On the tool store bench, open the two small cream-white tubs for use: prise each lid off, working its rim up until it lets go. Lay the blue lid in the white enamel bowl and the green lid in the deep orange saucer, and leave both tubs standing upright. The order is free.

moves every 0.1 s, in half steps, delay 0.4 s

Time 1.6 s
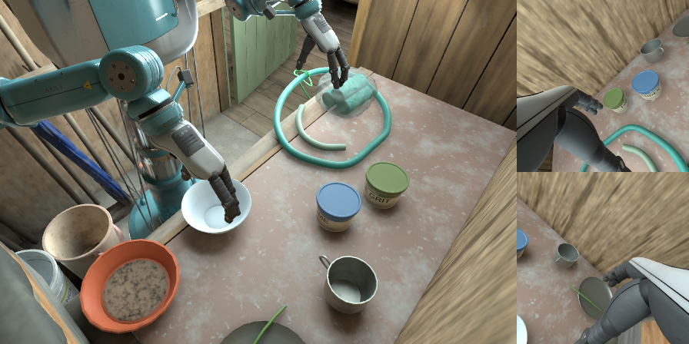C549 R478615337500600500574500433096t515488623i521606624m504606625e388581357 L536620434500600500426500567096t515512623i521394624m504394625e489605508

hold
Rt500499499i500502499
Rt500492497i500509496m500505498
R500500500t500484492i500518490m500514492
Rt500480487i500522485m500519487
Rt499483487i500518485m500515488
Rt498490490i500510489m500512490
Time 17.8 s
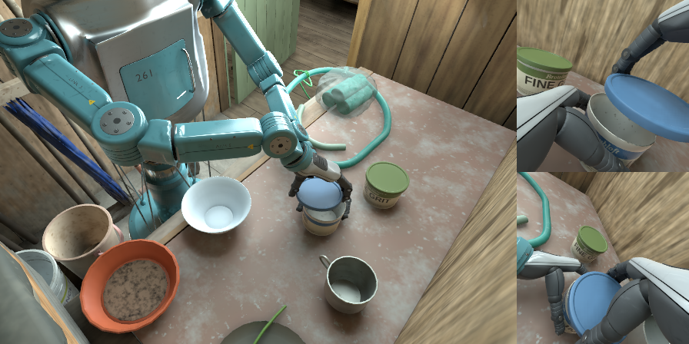C549 R531658371499600499600501495096t514489623i522610622m504605625e436606362 L539679372483542411402500519096t514511623i520397625m504402626e504652488

R408506510485518505500t501533504i497481505m502486502 L504490519t498513492i502479485m501485491
R410508511485520505500 L508478539t498507495i501491493
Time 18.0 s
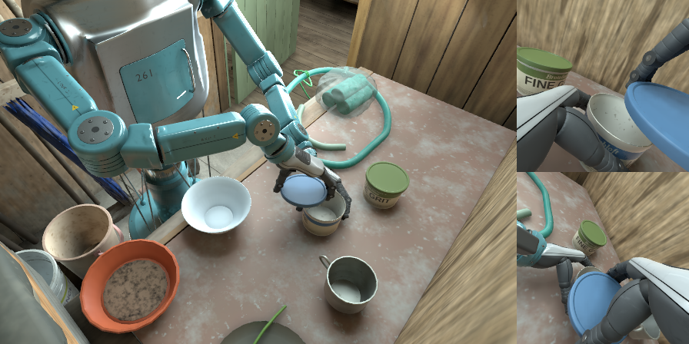C549 R522657371498600494599502488096t514489623i522610622m504605625e429605355 L539679372483542411402500519096t514511623i520396625m504401626e504652488

R409508513485520505500e474500485 L510466559t500502498i500499499
R410512511484518506500e479500489 L512460570t501500500i500504503
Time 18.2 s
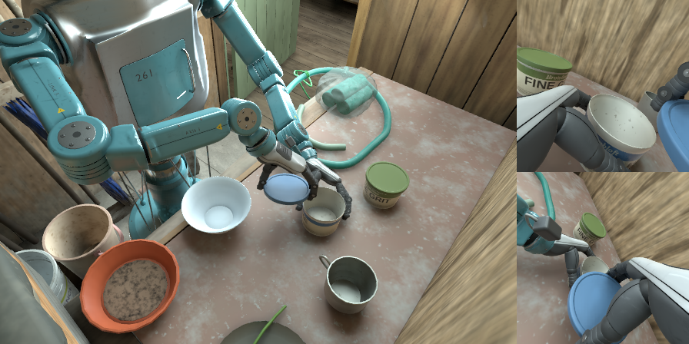C549 R512656372496599488598502482096t514489623i522610622m504605625e424604350 L539678372483542411402500519096t516514622i520393624m504394625e504652488

R416514508485516505500e483508494 L515458574
R428518508487516506500e489510495 L513460568
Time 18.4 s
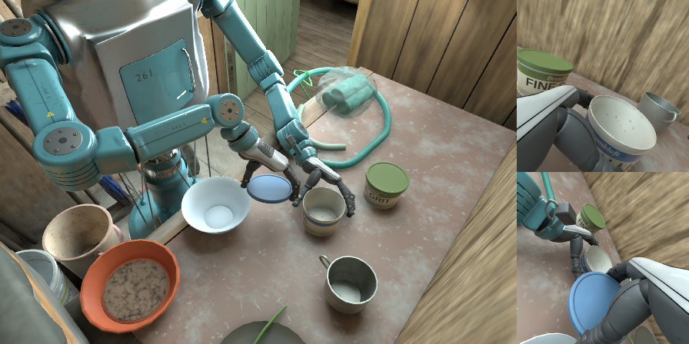C549 R502657373494598483597502475096t514489623i522610622m504605625e419604347 L540677373483542411402500519096t516525616i521381616m504384619e505651490

R442516505490512505500 L511466557
R459512505492508505500 L508474543
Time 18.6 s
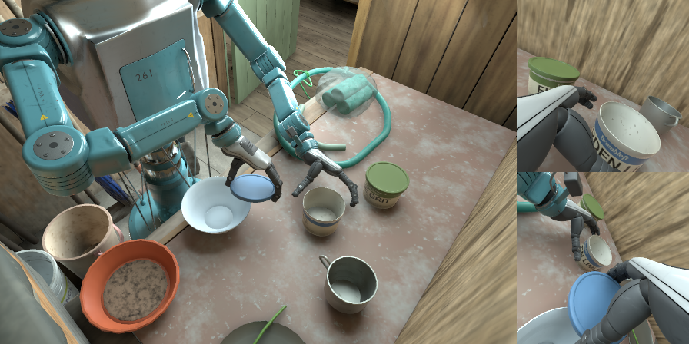C549 R493658374492597479595501468096t514488623i521610621m504605625e416605345 L541674379483542411402500519096t515527615i521377613m504380617e507650497

R477508502496506502500 L505486522
hold
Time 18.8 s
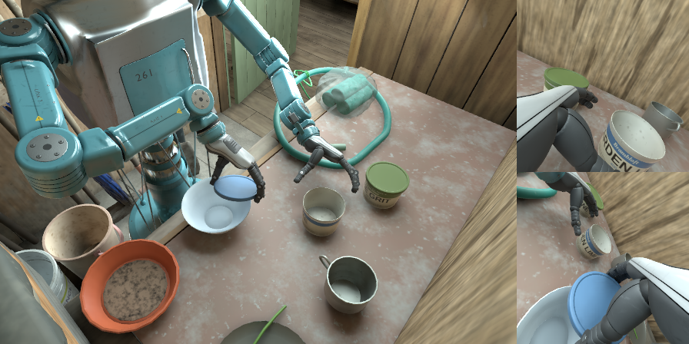C549 R483659374489596474593500462096t514488623i521610621m504605625e414605344 L542670387483542411402500519096t515527614i521380615m504380616e510648505

L500500500
hold
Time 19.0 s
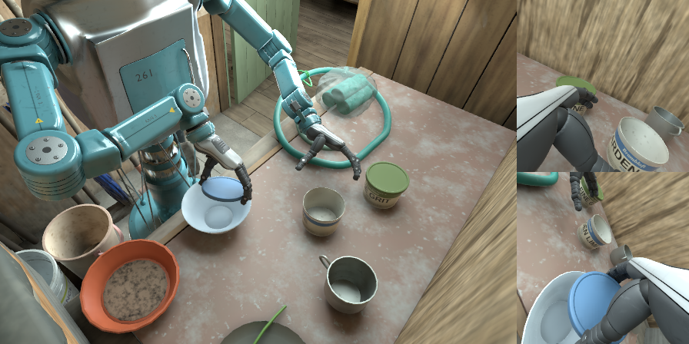C549 R477661375487595471591500458096t514488623i521610621m504605625e413606344 L543666393483542411402500519096t515527614i521380615m504380616e512645511

R499502502 L502498504
R500510500 L513492518500498500500
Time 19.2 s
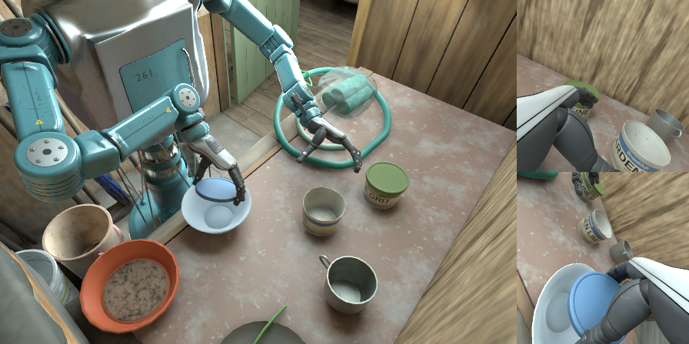C549 R474661375486594469590499456096t514488623i521610621m504605625e412607344 L544664396483542411402500519096t515527614i521380615m504379616e513643514

R500518500 L527484536500494500500e512478529
R499524502 L542476553500492500500
